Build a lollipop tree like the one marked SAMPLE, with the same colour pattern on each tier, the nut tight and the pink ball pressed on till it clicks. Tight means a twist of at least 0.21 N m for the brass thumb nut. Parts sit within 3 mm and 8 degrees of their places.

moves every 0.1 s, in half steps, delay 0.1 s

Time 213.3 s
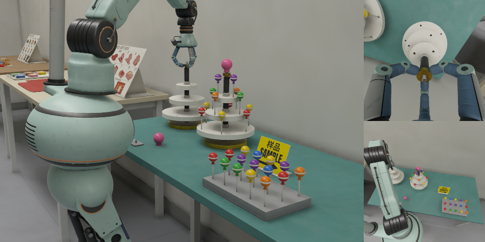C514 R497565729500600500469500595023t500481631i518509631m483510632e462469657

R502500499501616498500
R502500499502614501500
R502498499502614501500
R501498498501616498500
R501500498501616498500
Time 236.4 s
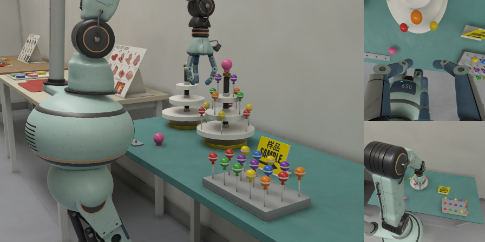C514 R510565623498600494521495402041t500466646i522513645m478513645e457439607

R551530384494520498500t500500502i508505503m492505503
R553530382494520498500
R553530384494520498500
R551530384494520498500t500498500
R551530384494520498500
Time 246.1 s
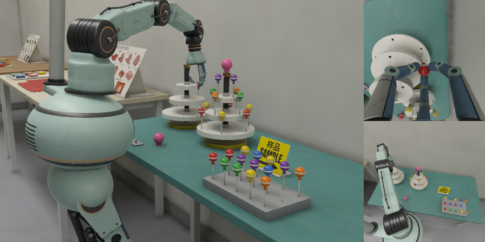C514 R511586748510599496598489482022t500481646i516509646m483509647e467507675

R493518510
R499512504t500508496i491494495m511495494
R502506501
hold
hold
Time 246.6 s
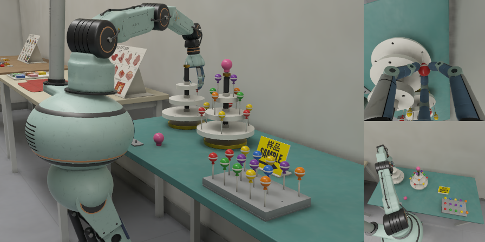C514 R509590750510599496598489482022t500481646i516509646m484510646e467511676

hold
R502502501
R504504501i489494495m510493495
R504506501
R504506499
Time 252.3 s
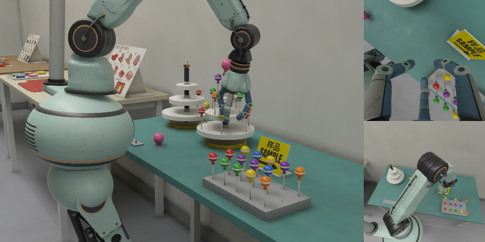C514 R534587583486597518562523425046t500469647i527515647m474515647e489458586

R543538419498500499500
R536528435
R527522452
R516514473
hold
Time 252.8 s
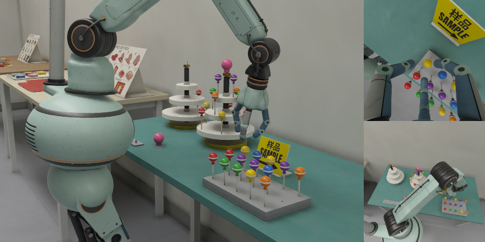C514 R544595564486597518562523425046t500469647i527515647m474515647e498470574

hold
hold
R498524501t500505500i495497500m505497500
R498548501499500502500
R498550501t500505500i495497500m505497500
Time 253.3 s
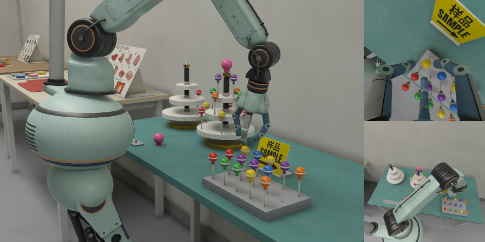C514 R544599564486597517562522425041t500472647i525514647m476514647e499472574

R498540499t500505500i495497500m505497500
R500526500t500505500i495497500m505497500
R500514500t500505500i495497500m505497500
Rt500505500i495497499m506497499
Rt500505500i495497499m506497499
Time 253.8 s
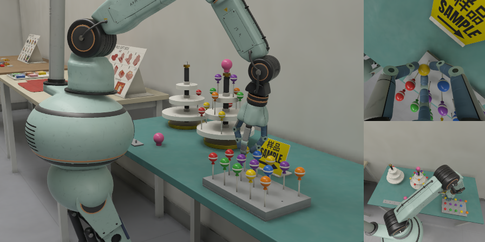C514 R544607564485597517562523425024t500479647i517510647m483510647e503478573

Rt500501499i498499499m503499499
Rt500504498i494496497m506496497
Rt500507496i489494494m510494494
Rt500509496i488494494m511493494
hold
Ri490494495
R500496500
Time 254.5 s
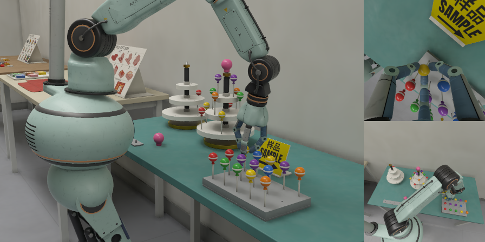C514 R544607564485597517562522425020t500481646i516509646m485509647e503478573

R500482500
R499464502
R498446508
R492432519
R481434544
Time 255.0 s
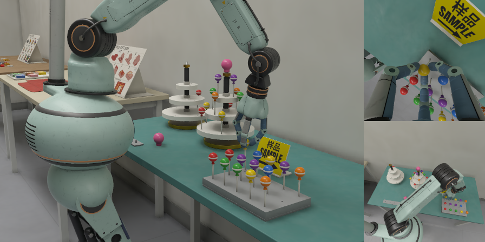C514 R544599565486597517562522425020t500481646i516509646m485509646e500473574

R471444569501498498500
R470460575
R473472565500498500500
R484486535
R495496511
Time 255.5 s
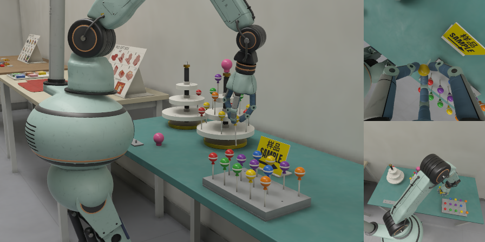C514 R537586581487598516564521426020t500481646i516509646m485509646e490459584

hold
R500500500
R497498503502500501500
R488490528502498501500
R475480557
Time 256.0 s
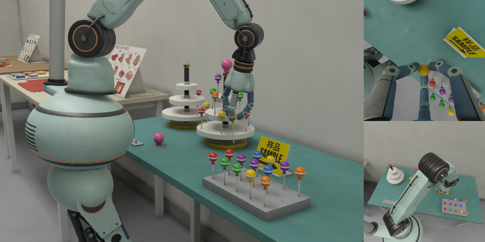C514 R536585583486598517564522426020t500481646i516509646m485509646e489459585

R462472581501496498500
R454468593
R448464599502496501500
R445462603504496501500
R444460606504496501500
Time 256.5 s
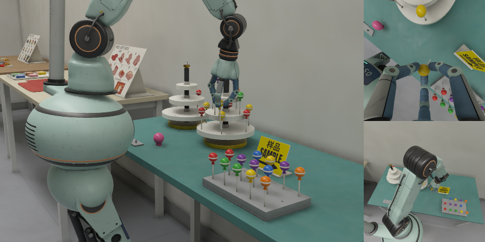C514 R524577605487598517566522428020t500481646i516509646m485509646e479449596

R444460606501496502500
R445460609501496502500
R450462608503496503500
R457466612503496503500
R463474618503496503500
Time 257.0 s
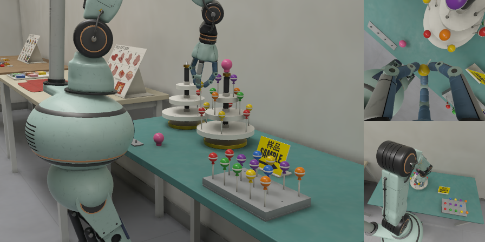C514 R509567634485597517569523431020t500481646i516509646m485509646e463442607

R474484624503496503500
R486496627503496503500
R500508627503496503500i491493495m510493494
R515518625
R529528623503498503500
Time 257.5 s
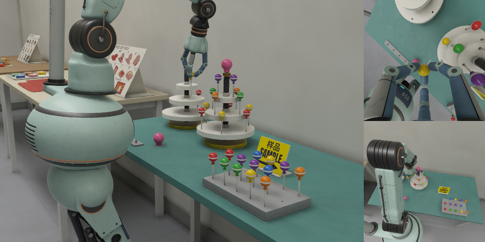C514 R502563667482597517571525434020t500481646i516509646m485508646e462444619

R538538619505496504500
R546544612
R552548607504498501500
R553552605504496501500m509493495
R549554602504498501500
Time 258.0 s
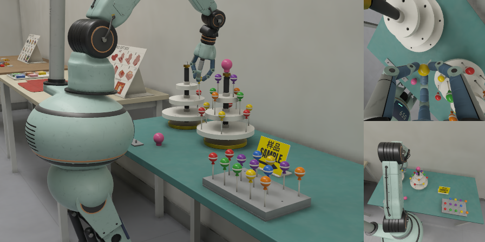C514 R512573699479596518572528437020t500481646i516508646m486508646e476462639

R541550595504500501500
R532544584
R518534568
R508526550502500501500
R504516528
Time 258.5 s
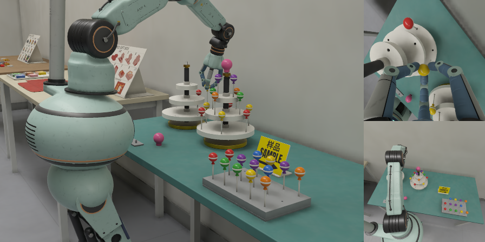C514 R521585724477595519573530438020t500480646i516508646m485508646e484486654

hold
hold
hold
hold
hold
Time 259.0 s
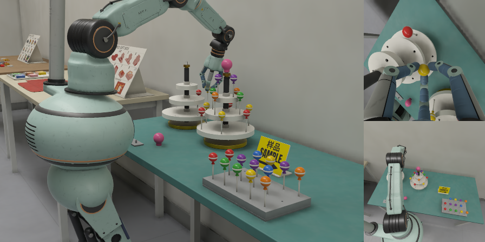C514 R521587727477595520573531438020t500480646i516508646m485508646e484491656

R502500501
hold
Rt500509496i490495496m508493496
hold
hold
R505510506
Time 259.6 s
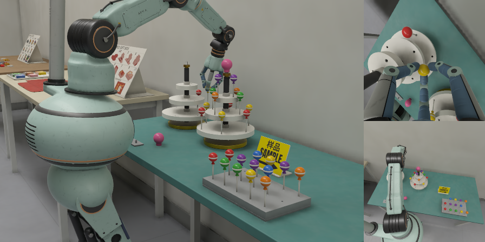C514 R522587727477595520573531438020t500481646i515509646m485508646e485491656

R508518509
R507518506i492493496m510493495
R504514501
R500506500
R500500500501500498500
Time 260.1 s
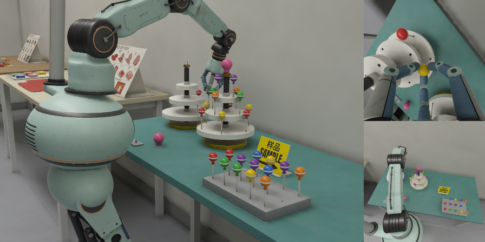C514 R523591729476595520572531438020t500480646i516508646m485508646e486495657

hold
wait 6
R498500499
hold
hold
hold
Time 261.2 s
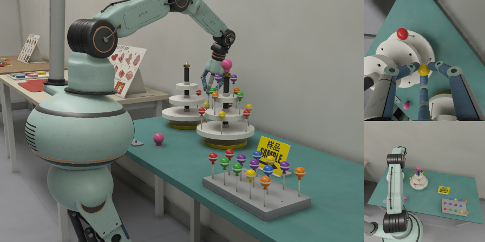C514 R523590728477595520573530438020t500480646i516508646m485508646e485494657

R499500504
R498498508
hold
hold
hold
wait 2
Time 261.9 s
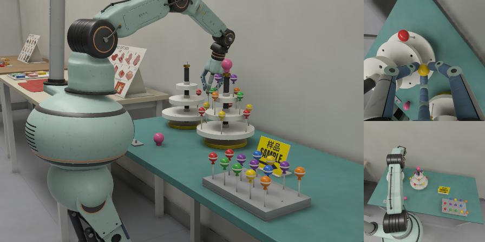C514 R522590729477595520573530438020t500480646i516508646m485508646e485495658

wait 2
R502502499
R503506497
R501508496
R499506498
R499506498t500510495m509494495
R498506499
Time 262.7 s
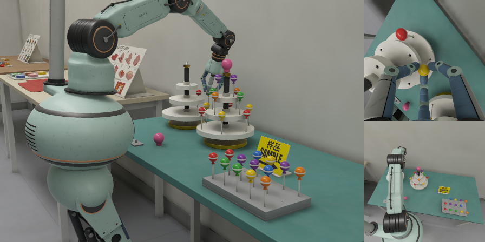C514 R523592729477595520573530438020t500480646i516508646m485508646e485495658

R498506499
R499506498
R501506498
R500508500
R500510500
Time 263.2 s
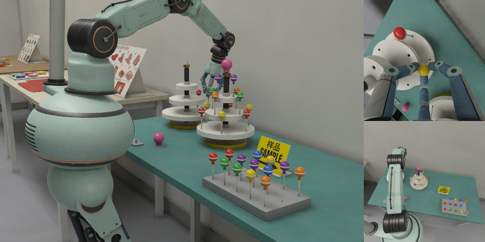C514 R523593729477595520573530438020t500481646i516508646m485508646e486495658

R499512502
R500510500
R500504500
hold
hold
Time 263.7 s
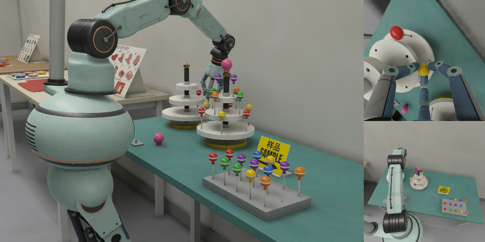C514 R523596729477595520573530438020t500481646i516508646m485508646e486497658

Rt500507497i493495497m506495497
R500498500t500502499i498498499m502498499
Rt500499500i501501500m499501500
Rt500497500i503502500m497502500
Rt500496500i504502500m496502500
hold
Rt500499500i503502500m496502500
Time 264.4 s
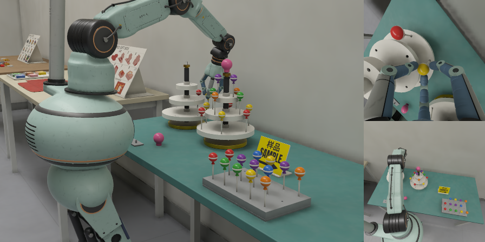C514 R523595729477595520573530438029t500476646i519510647m482510647e486497658

Ri502502500m497502500
R500496500t500495500i505504500m494504500
R502478499t500493500i506504500m494504500
R506458495
R504440487
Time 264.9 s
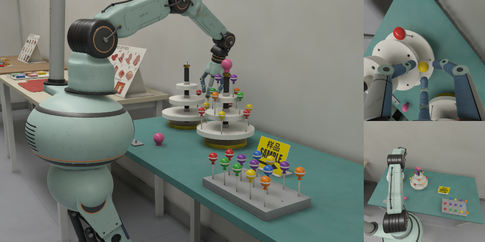C514 R523592728477595520573530438043t500470646i525514647m475514647e486496658

R502426473
R490424447499498498500
R478432419497496497500
R470442402495494496500
R467452392493492494500
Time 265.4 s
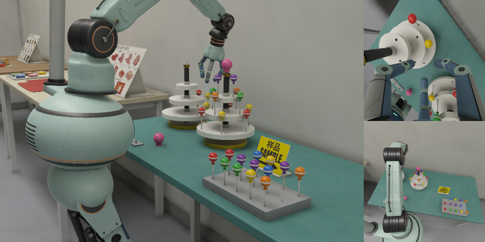C514 R520573714479596519574528439046t500469646i527515647m473515647e481476649

R464458387492492493500
R465462385490492493500
R465466384490490493500
R467468384490490493500
R472472383489492495500
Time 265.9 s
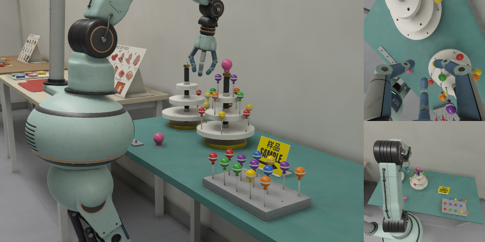C514 R511563682486598511581518444046t500469646i527515647m473515647e469453630

R477474381489492495500
R484478378491492495500
R494486377491492495500
R509498378489492495500
R521508379489492495500
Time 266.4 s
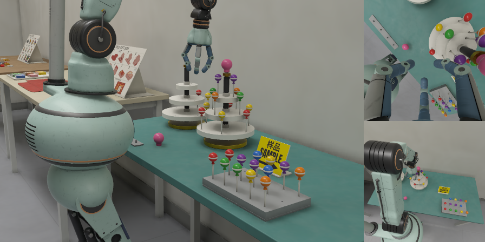C514 R507558649491600503585509449046t500469646i527515647m473515647e457441613

R532520382489492495500
R541530387488494497500
R551538390488494497500
R554542393489492495500
R555544397491492495500
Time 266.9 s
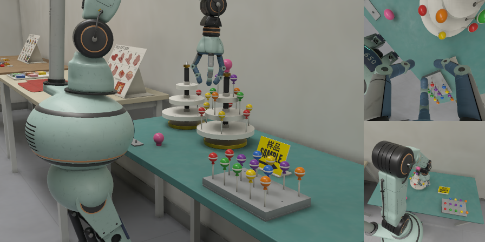C514 R518565618495600495589502454046t500469646i527515647m473515647e461441606

R557546398491492495500
R559546398489494495500
R560546397489494495500
R558546396491494495500
R556544394490492497500
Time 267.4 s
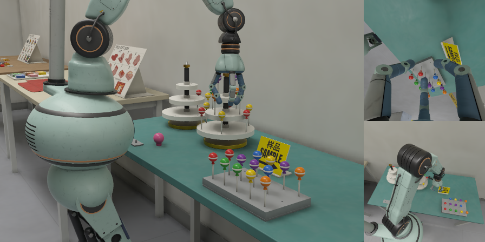C514 R534577590499599487591495460046t500469646i527515647m473515647e477448599

R554542393488494497500
R554542393491494495500
R552540394493494496500
R550538394492496498500
R547536405494498498500
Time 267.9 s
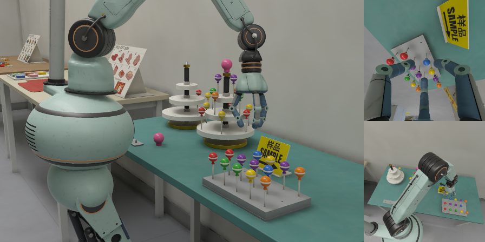C514 R549588561502598481593491465046t500469646i527515647m473515647e491460587

R541532418497498497500
R534526435497498497500
R525520451
R514512473
R505506491
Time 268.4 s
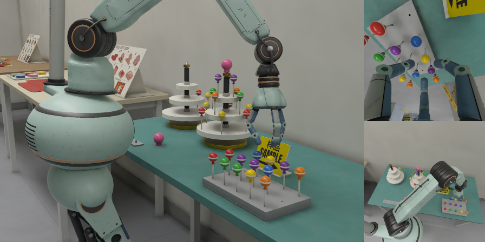C514 R558595543503598479594490466046t500469646i527515647m473515647e499471576

hold
hold
R502524501498500499500t500504500i495498500m505498500
R502548501
R500552500t500504500i495497500m505498500
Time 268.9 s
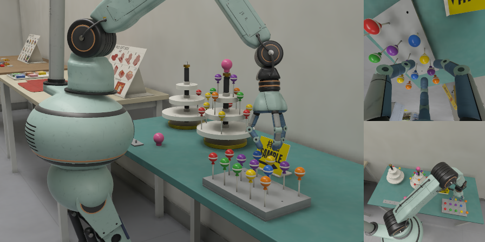C514 R558598542504597478594489467042t500471646i525515647m475514647e500473575

R500538500t500504501i496497500m504497500
R500524500t500504501i496497500m504497500
R500514500t500505500i495497500m504497500
Rt500506500i495497500m505497500
Rt500506500i495497500m505497500
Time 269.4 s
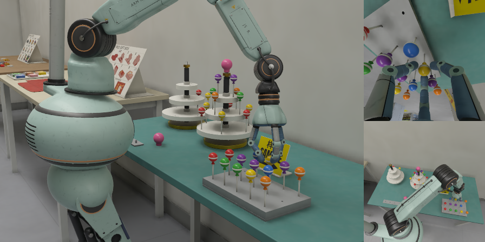C514 R558606542503597477594489467027t500478647i518510647m482510647e504479574

Rt500505500i495497500m505497500
Rt500503499i496498498m504498498
Rt500506497i492495495m508495495
Rt500509495i488493493m512493493
hold
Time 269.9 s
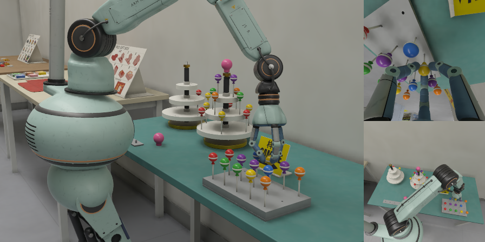C514 R558606542504597477594489467022t500481647i516509647m484509647e504479574

Ri489494494
R500498500
R500482500
R500462500
R498440501
R490424505500498500500
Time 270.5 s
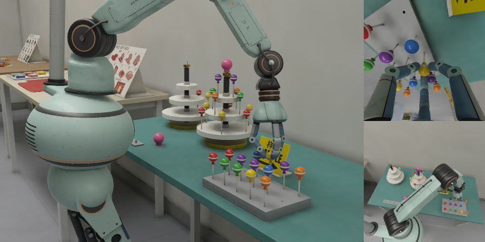C514 R559602542504597477594489467021t500481646i516509646m484509647e502476575

R474410517500494500500
R456406531500492500500
R434416547499492502500
R419432562501490502500
R412448574501486502500
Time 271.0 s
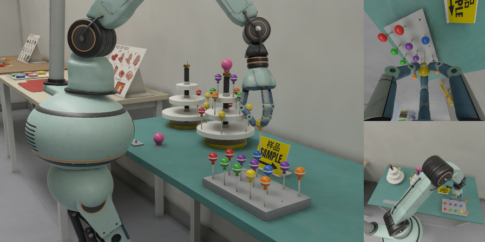C514 R549579549506597477595488472021t500481646i515509646m484509647e487457581

R409462584501484502500
R413472591501484502500
R417478597499484504500
R424482603501482504500
R431486607501482502500
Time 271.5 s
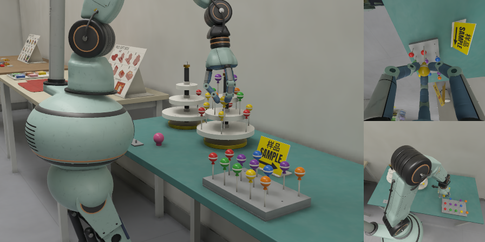C514 R524569572508597478598488486021t500481646i515509646m484509647e465441594

R437490607501484502500
R444490605501486502500i489495495
R457492591501486502500
R468496574503488503500
R483500543
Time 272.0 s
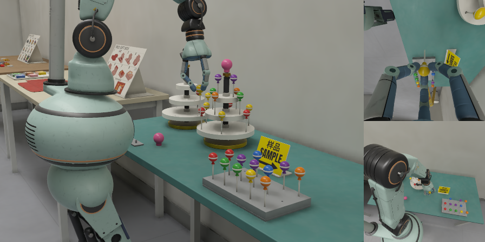C514 R508565599511597479599489501021t500481646i515509646m484509647e450436601

hold
R499502502
hold
R498500506
R487498530500496500500
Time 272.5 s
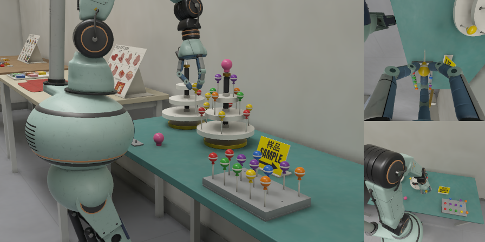C514 R506565604510598480599490504021t500481646i515509646m484509647e448436602

R476496560500490500500
R468494587500488500500
R464494602500486500500
R461494612500484500500
R459494617502482501500
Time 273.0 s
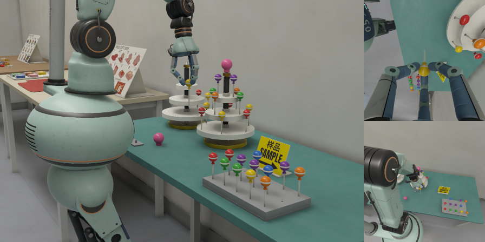C514 R499564622512597480599490512021t500481646i515509646m484509647e445436605

R460492622502482501500
R462492622502484501500
R462494622502484501500
R463494620502482501500
R464496623502482501500
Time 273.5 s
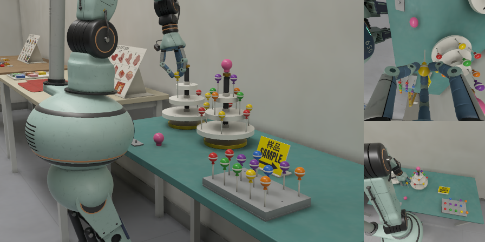C514 R488562654516597482595489528021t500481646i515509646m484509647e445438616

R466498623500482500500
R468500624500482500500
R468502624502484501500
R470508625502484501500
R475514622502482501500
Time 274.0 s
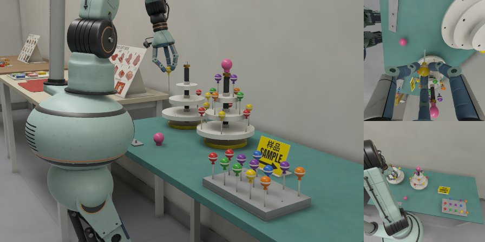C514 R478561688519597484589489544021t500481646i515509646m484509647e446445635

R477522622502482501500
R481528622501482498500
R487538621501484498500
R497544618502486499500
R511552612502486499500
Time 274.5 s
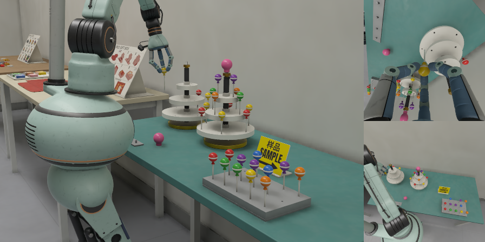C514 R472567721522597487581490557021t500481646i515509646m484509647e445461658

R525558601502488499500
R536558583502492499500
R546554564
R546544543502498499500
R542532527
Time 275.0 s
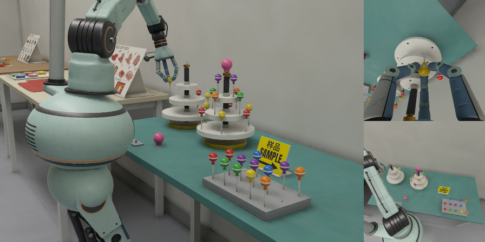C514 R478582747523597488576489564021t500481646i515509646m484509647e448488676

R526518512501498498500
R510506503
Ri490495496m512494494
hold
R500502500
